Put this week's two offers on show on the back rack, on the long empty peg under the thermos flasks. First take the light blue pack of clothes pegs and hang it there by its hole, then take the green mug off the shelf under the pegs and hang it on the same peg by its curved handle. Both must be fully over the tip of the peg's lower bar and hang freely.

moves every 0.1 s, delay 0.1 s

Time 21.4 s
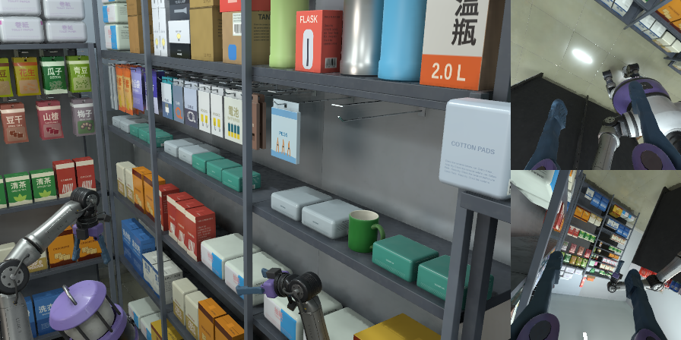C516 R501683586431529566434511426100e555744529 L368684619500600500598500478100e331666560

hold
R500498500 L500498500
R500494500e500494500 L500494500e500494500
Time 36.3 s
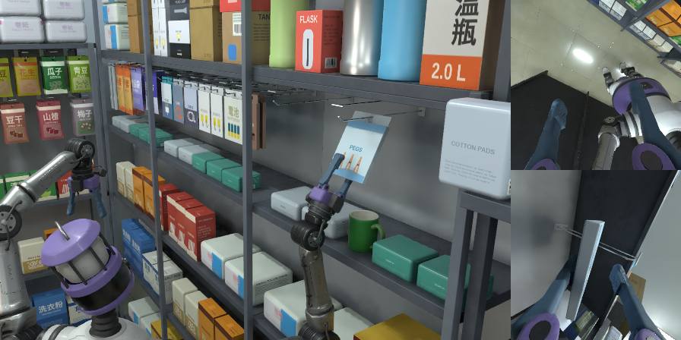C516 R566581560549419532432442456056e549706541 L368643619500600500598500478100e331626560

R517509511494501509500
R520508512493501511518
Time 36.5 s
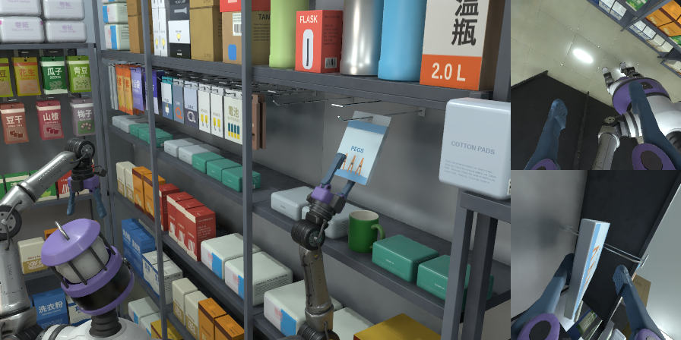C516 R569583562553422534435437458071e549705543 L368643619500600500598500478100e331626560

R520506512493500511500
R518504512493500511512
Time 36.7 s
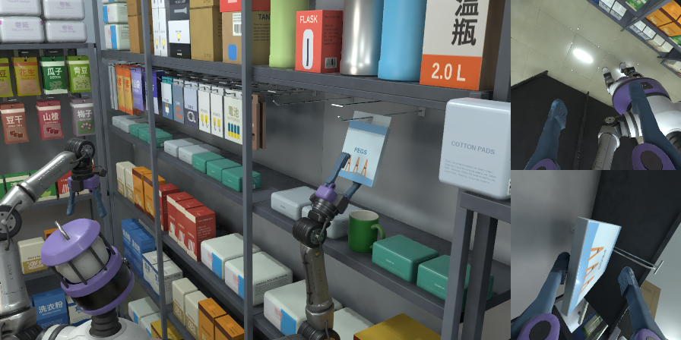C516 R573585564559429538440430462088e549704543 L368643619500600500598500478100e330626560

R516502510493500511500
R510504507493500511500
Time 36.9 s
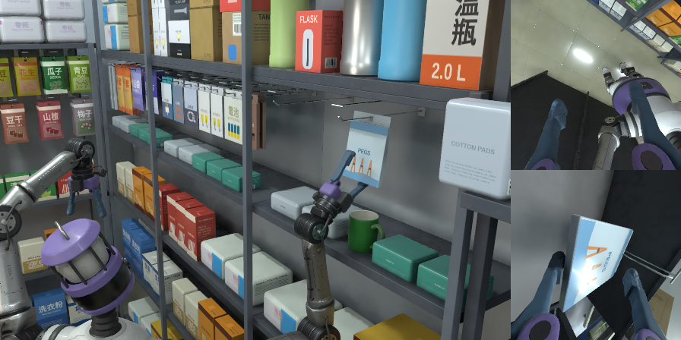C516 R577586567565436541446423466099e549701543 L368643619500600500598500478100e330626560

R501507502493500512500
R497507498493500511500
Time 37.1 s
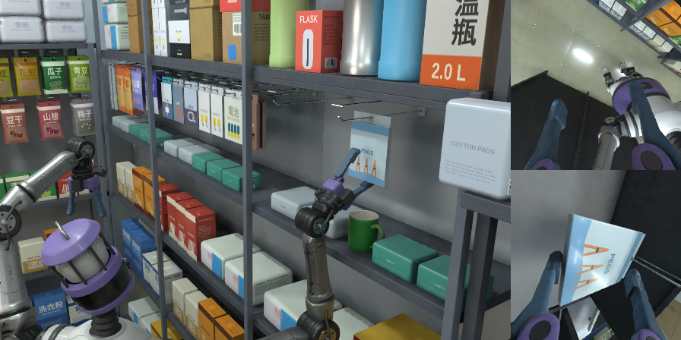C516 R580586569570443544452418470100e548697544 L368643620500600500598500478100e330626560

R495505497495500508500
R497504498497500504500
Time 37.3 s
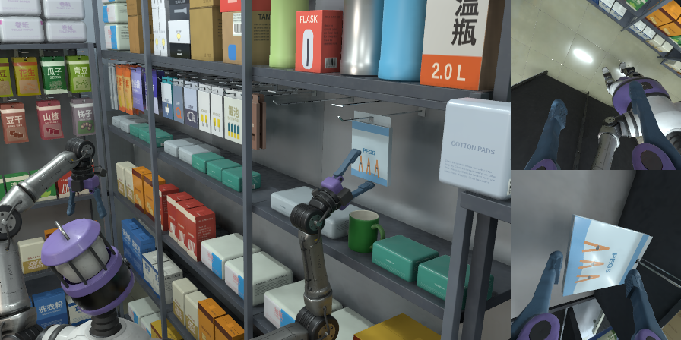C516 R579588568574452547460412474100e547694544 L368643619500600500598500478100e330626560

hold
hold
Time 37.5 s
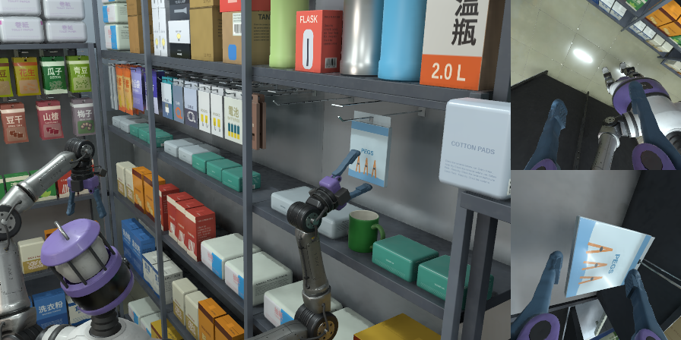C516 R578589568576456548463410476100e547693545 L368643619500600500598500478100e331626560

hold
hold
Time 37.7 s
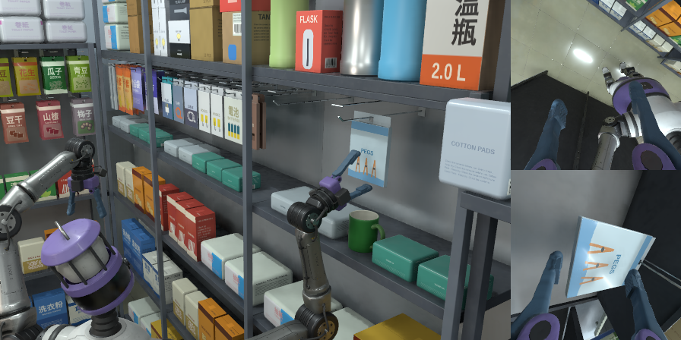C516 R578589568576456548463410477100e547693544 L368643619500600500598500478100e330626560

hold
hold
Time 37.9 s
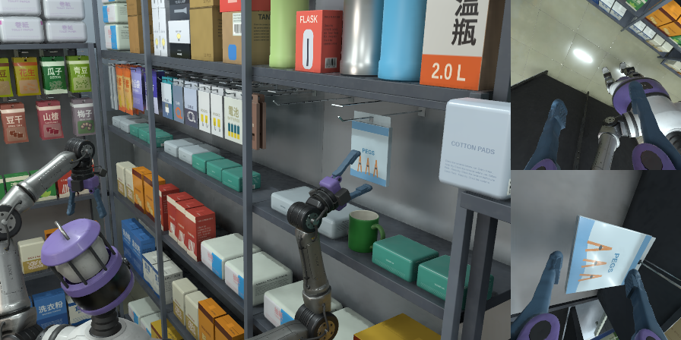C516 R578589568576456548463410477100e547693544 L368643619500600500598500478100e330626560

hold
hold
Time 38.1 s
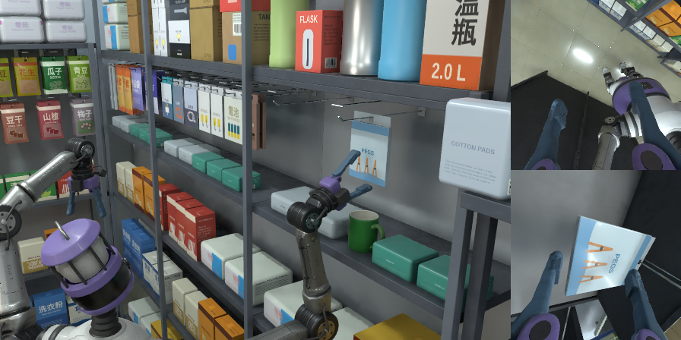C516 R578589568576456548463410477100e547693544 L368643619500600500598500478100e330626560

hold
hold
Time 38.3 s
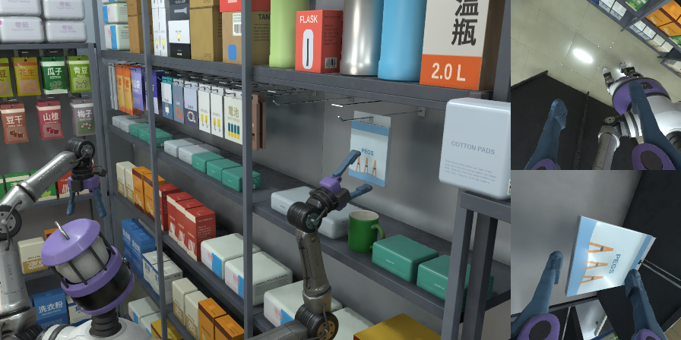C516 R578589568576456548463410477100e547693544 L368643619500600500598500478100e330626560

hold
R499502499503501503500
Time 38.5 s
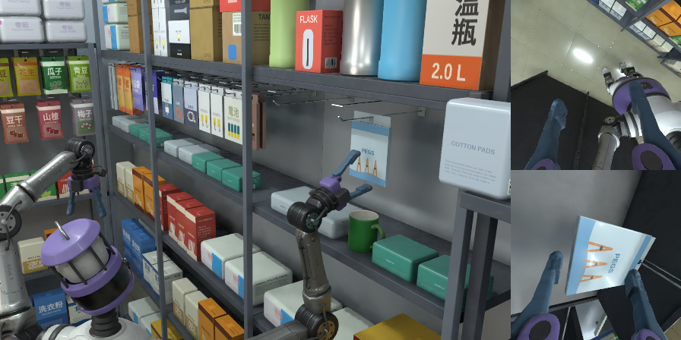C516 R578589568576456548463410477100e547693544 L368643619500600500598500478100e330626560

R499503499506503505500
R498505499509504507500
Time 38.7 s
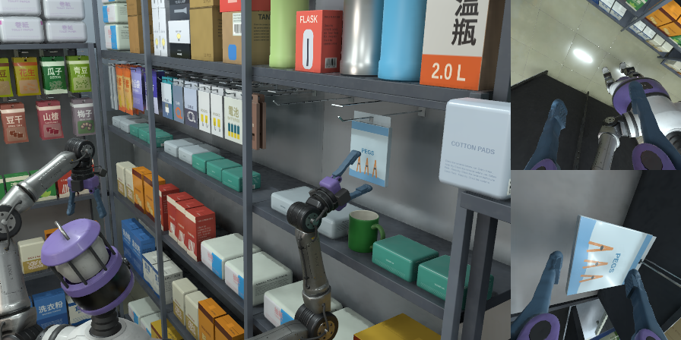C516 R578589568577457547464410475100e547693545 L368643619500600500598500478100e330626560

R497507498511505509500
R497508497513507510500
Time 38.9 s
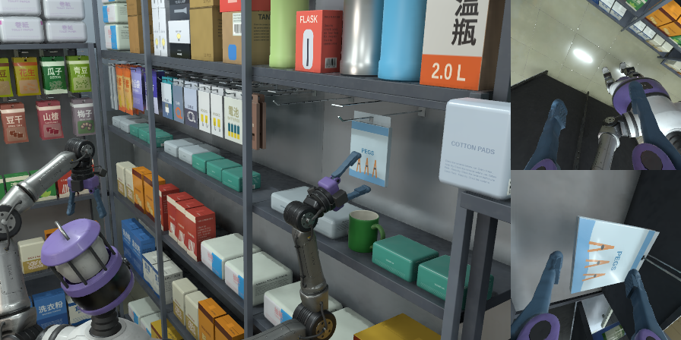C516 R578590567580458542468410470100e545693547 L368643619500600500598500478100e330626560

R497508497514507510500
R497508498513507510500
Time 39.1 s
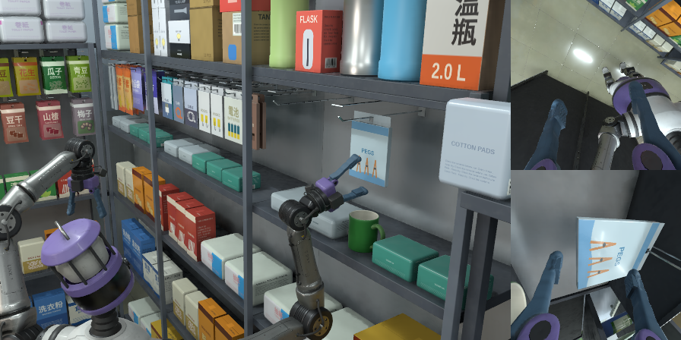C516 R577593566586461532474411461100e542693552 L368643619500600500598500478100e330626560

R498509497513507511500
R497509497514507511500
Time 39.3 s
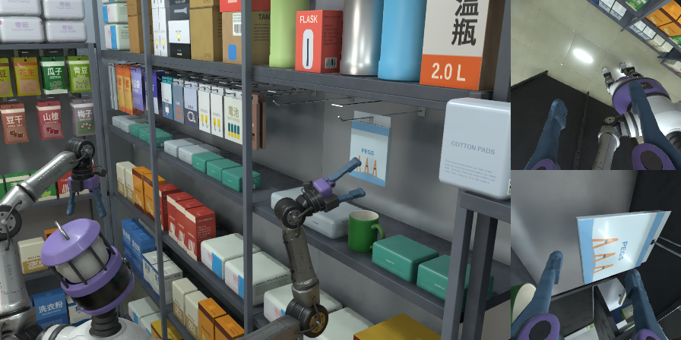C516 R577594566590464526478413456100e541693554 L368643619500600500598500478100e330626560

R497509497514507511500
R497509498513507511500
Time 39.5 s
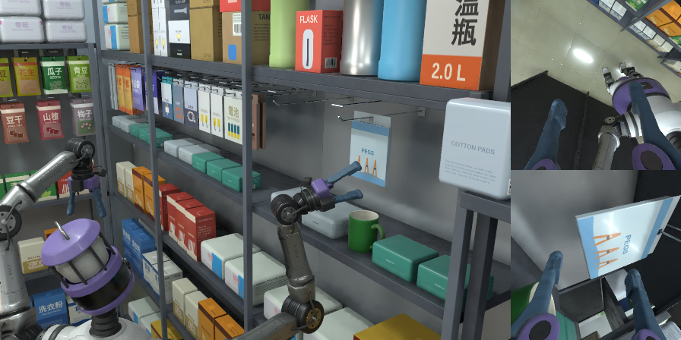C516 R576596565594469518483417447100e538692557 L368643619500600500598500478100e330626560

R497509497513507510500
R497509497514507510500
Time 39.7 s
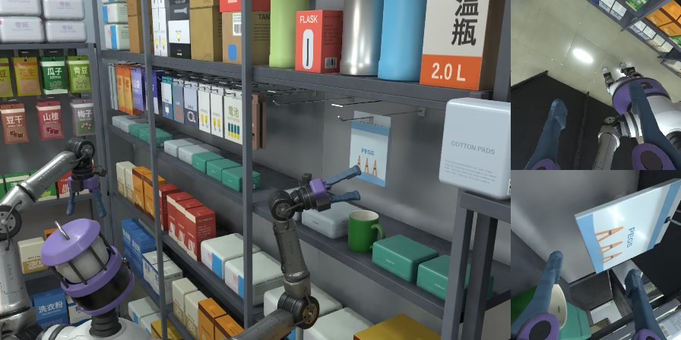C516 R575598565597476510487421440100e535690560 L368643619500600500598500478100e330626560

R497509498514507511500
R496509498513507511500
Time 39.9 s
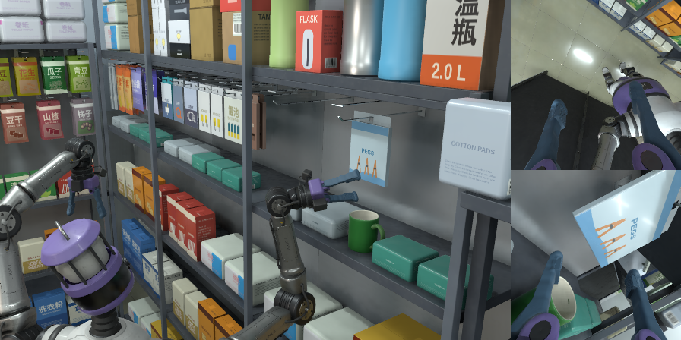C516 R575600564598483502489427433100e533689562 L368643619500600500598500478100e330626560

R496510497513507511500
R496510497513506511500
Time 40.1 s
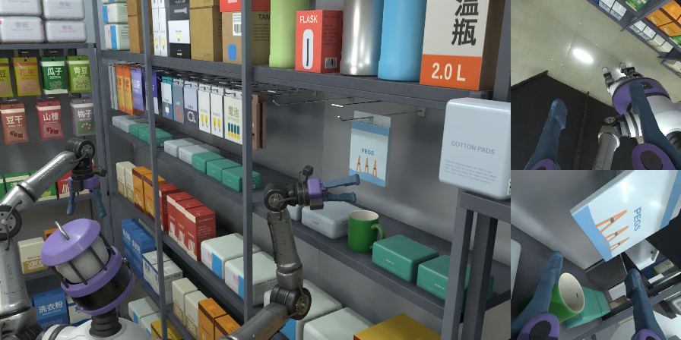C516 R574602564600491496491433426100e530686564 L368643619500600500598500478100e330626560

R496509498513506510500
R497509498514507510500e485487508
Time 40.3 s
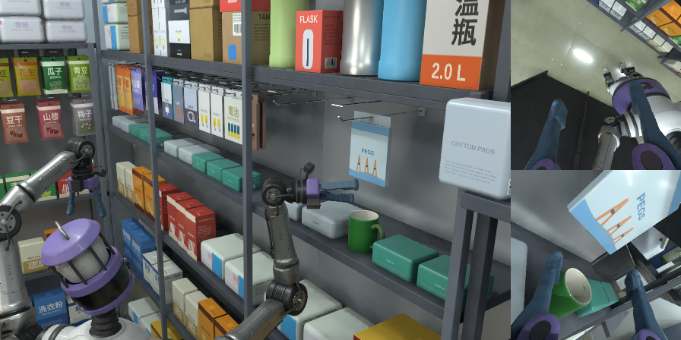C516 R573604563600500491493440420100e527684566 L368643619500600500598500478100e330626560

R496510498514507511500e480487511
R496510498513506511500e474486514
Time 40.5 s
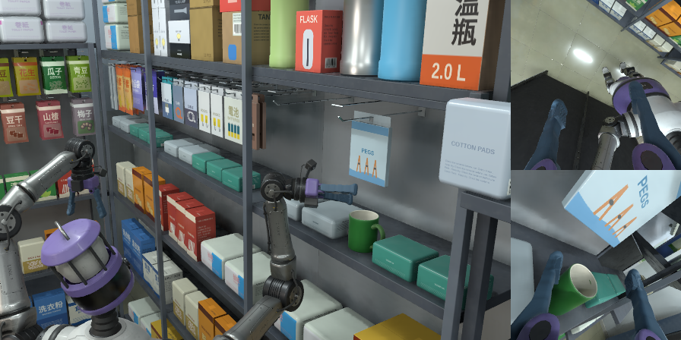C516 R572606562599509486492449414100e524681567 L368643619500600500598500478100e331626560

R496510498513507511500e472485513
R495509498513507511500e472484510
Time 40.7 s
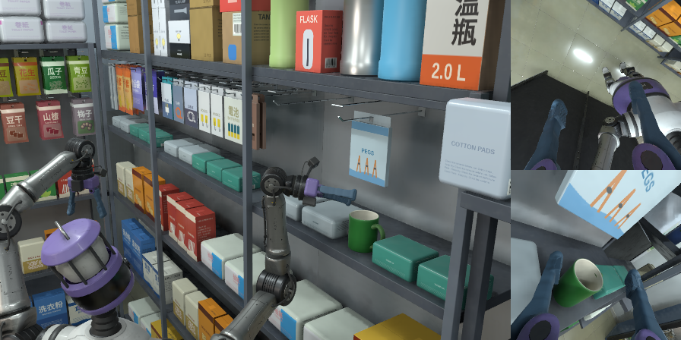C516 R571609562596521482492459409100e516676572 L368643619500600500598500478100e330626560

R495509498514507510500e474483507
R496510499514507510500e476482505
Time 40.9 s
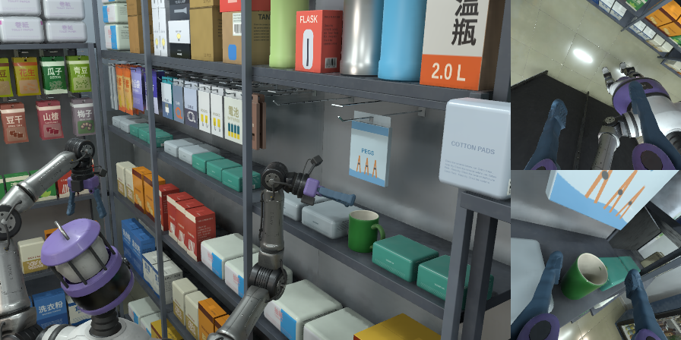C516 R571611561594529480491466407100e513675573 L368643619500600500598500478100e330626560

R496510499513506511500e477481502
R495510499513506511500e478480500
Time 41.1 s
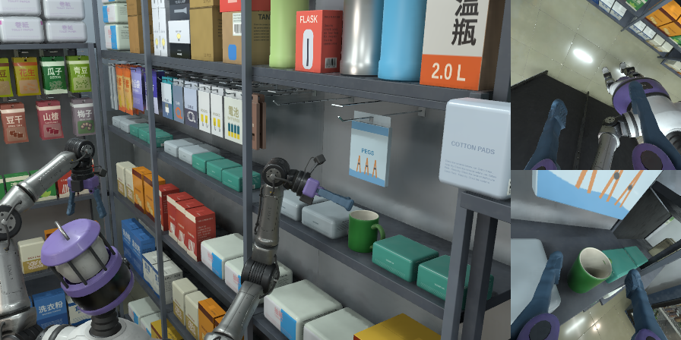C516 R570613561590538479488475404100e507671574 L368643619500600500598500478100e330626560

R495509499513507510500e480480497
R495508499513507510500e484481495
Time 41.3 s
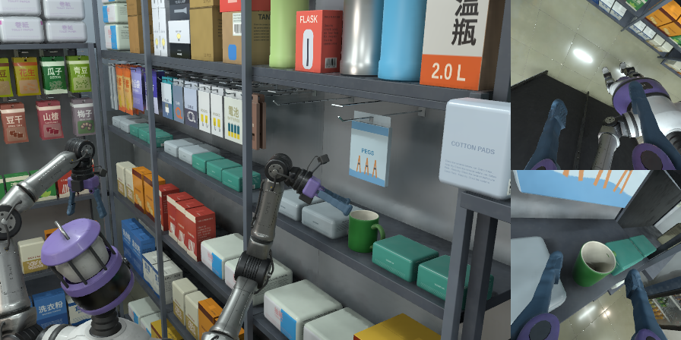C516 R569615561585548479485484402100e502666574 L368643619500600500598500478100e330626560

R496508499512506509500e488482494
R497507499509504507500e492487495
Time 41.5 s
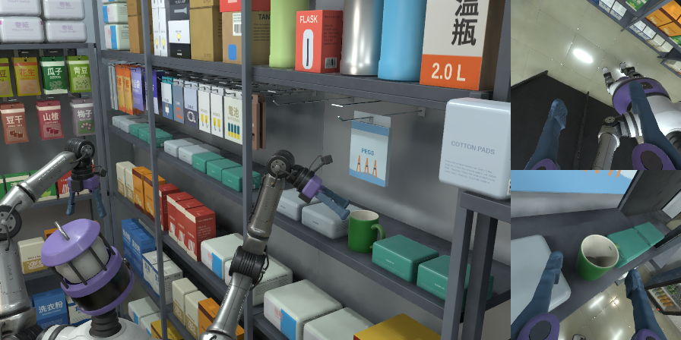C516 R568617561580556480481492402100e499662573 L368643619500600500598500478100e331626560

R498505500506502505500e494491496
R499502500503501503500
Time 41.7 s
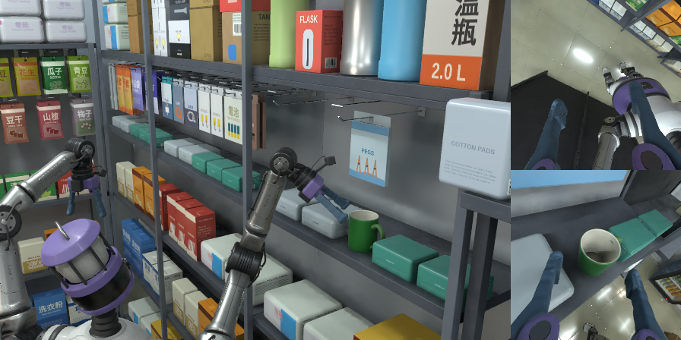C516 R567618561576562481478498403100e497659571 L368643619500600500598500478100e331626560

hold
hold
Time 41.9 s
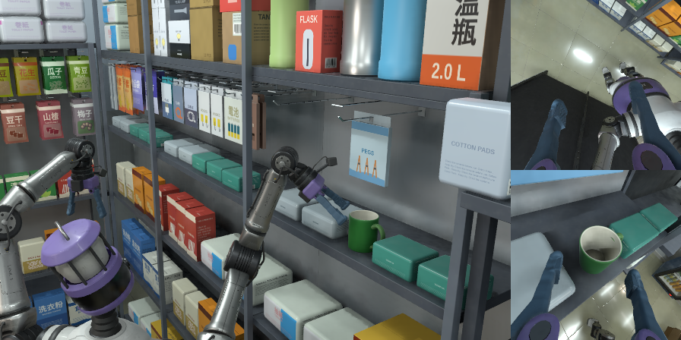C516 R567619561574564482477500403100e496658571 L368643619500600500598500478100e331626560

R506505498e498501502
R512510496500501499500e496506505
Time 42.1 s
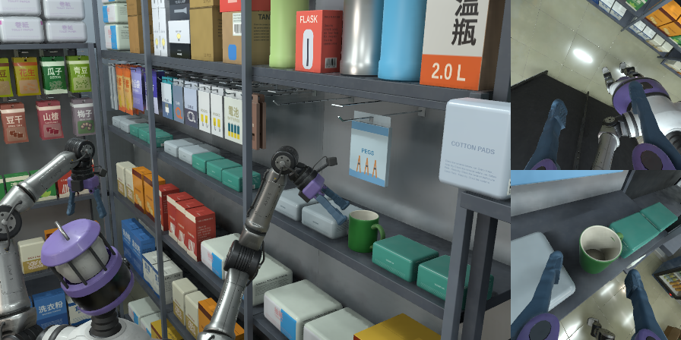C516 R567619561574565482477500403100e496658571 L368643619500600500598500478100e331626560

R517515495e501509506
R520518494
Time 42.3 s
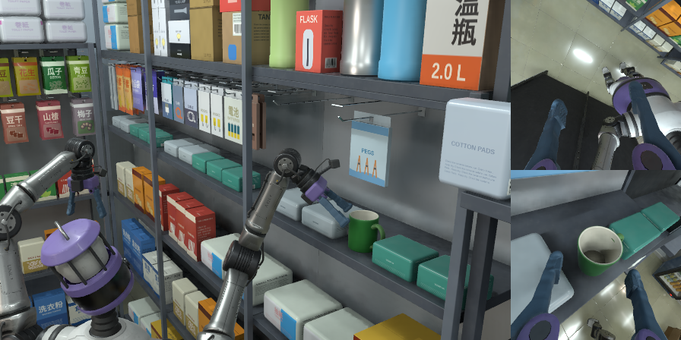C516 R569621560575564482476500403100e495659572 L368643619500600500598500478100e331626560

R520518494
R517515495
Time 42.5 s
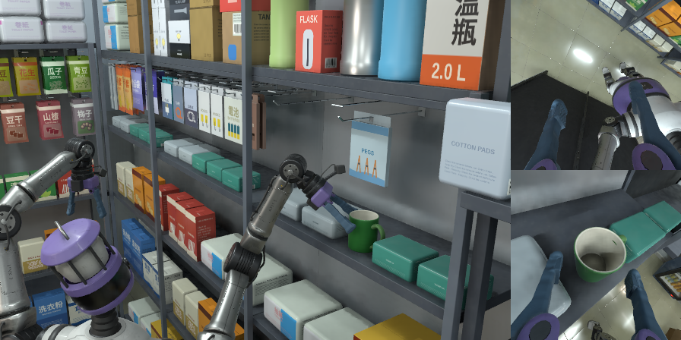C516 R573625558575564482476500403100e497661573 L368643620500600500598500478100e330626560

R513512497
R510509497
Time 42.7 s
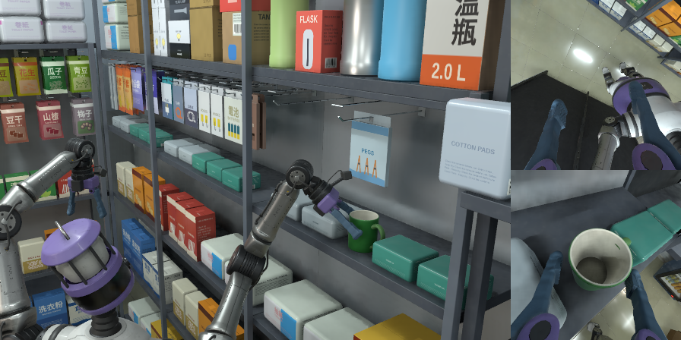C516 R577629557575564482476500403100e499664574 L368643619500600500598500478100e330626560

R505505499
hold
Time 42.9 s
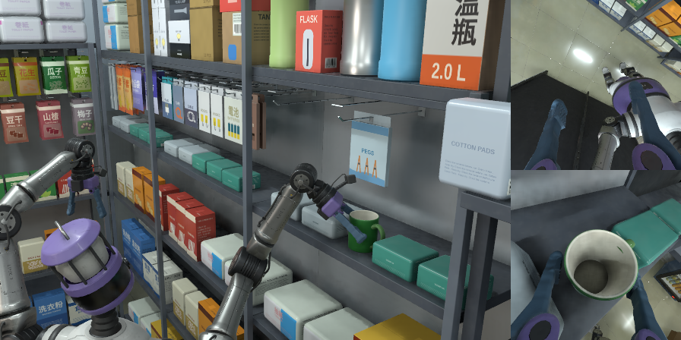C516 R580631557575564482476500403100e500665574 L368643619500600500598500478100e330626560

R500500500
R500499500500500500460
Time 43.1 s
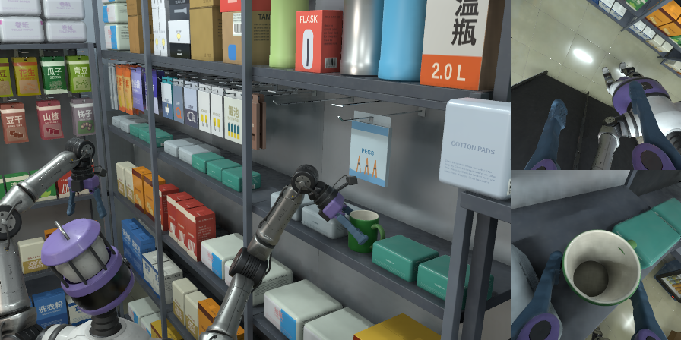C516 R580631557575564482476500403100e500665574 L368643619500600500598500478100e330626560

R500500500500500500460
R500500499500500500460
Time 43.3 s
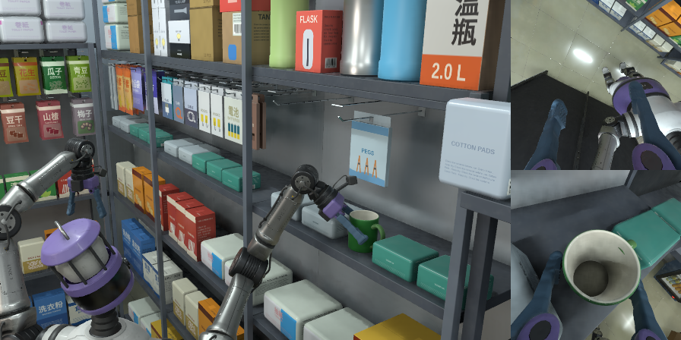C516 R580631557575564482476500403098e500665574 L368643619500600500598500478100e330626560

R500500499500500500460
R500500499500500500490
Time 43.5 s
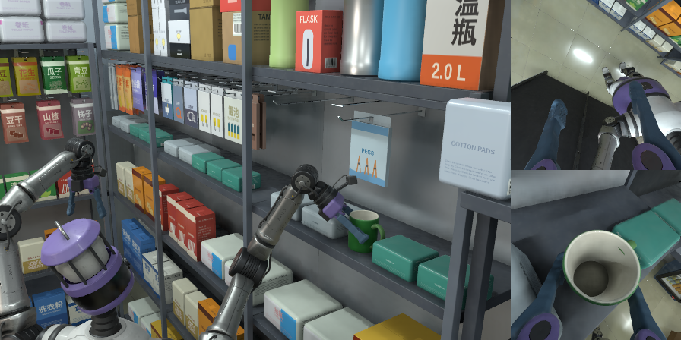C516 R580631557575564482476500403082e500665574 L368643620500600500598500478100e330626560

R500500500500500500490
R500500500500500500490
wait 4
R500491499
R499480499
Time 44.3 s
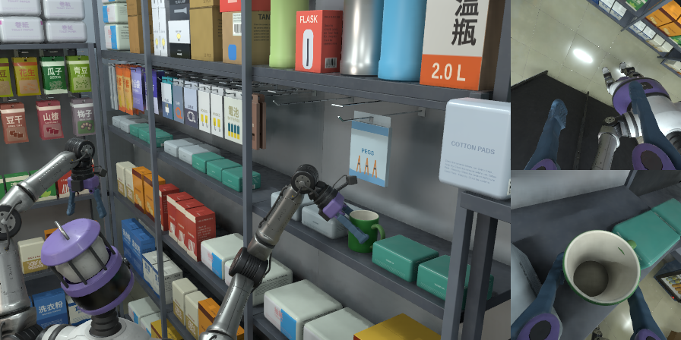C516 R580631557575564482476500403082e500665574 L368643619500600500598500478100e330626560

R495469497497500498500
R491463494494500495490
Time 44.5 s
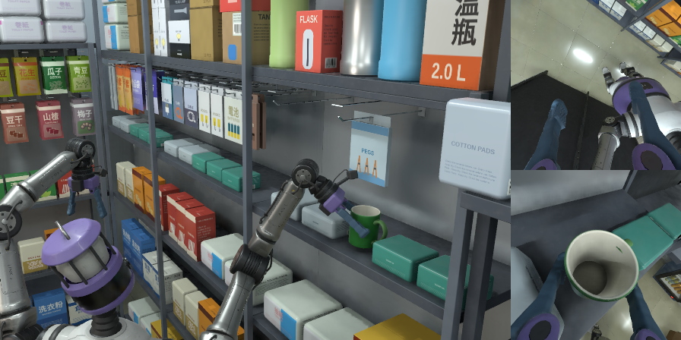C516 R580625556575564481476500403081e501662572 L369643620500600500598500478100e330626560

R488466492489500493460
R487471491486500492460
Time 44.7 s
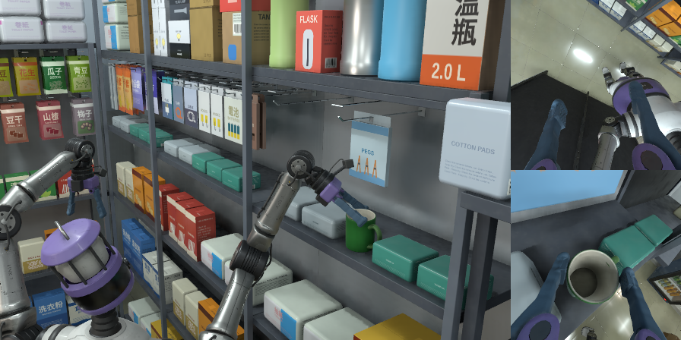C516 R578617555577559477476495403082e501657569 L368643619500600500598500478100e330626560

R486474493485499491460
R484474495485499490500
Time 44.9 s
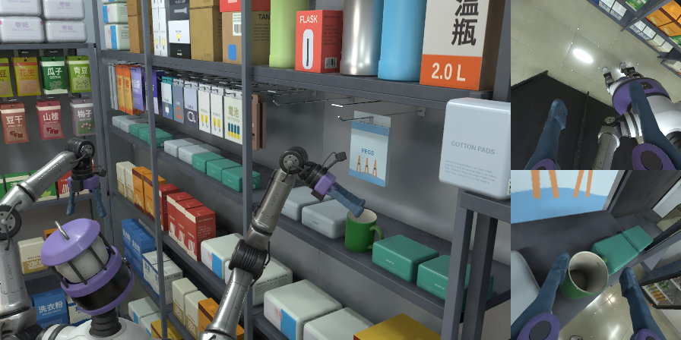C516 R575611553581551471475485404082e500657569 L368643620500600500598500478100e330626560

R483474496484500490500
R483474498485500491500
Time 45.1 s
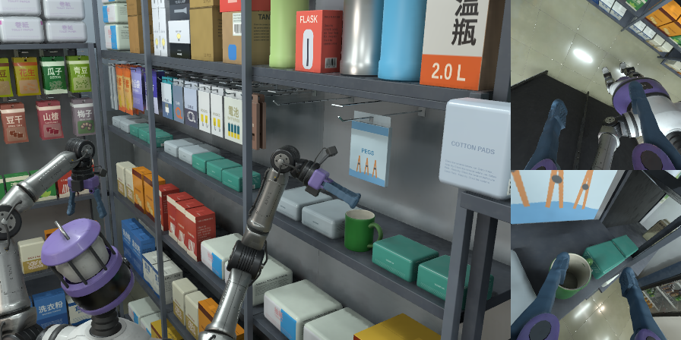C516 R571605552585541467475476406080e498658570 L368643619500600500598500478100e330626560

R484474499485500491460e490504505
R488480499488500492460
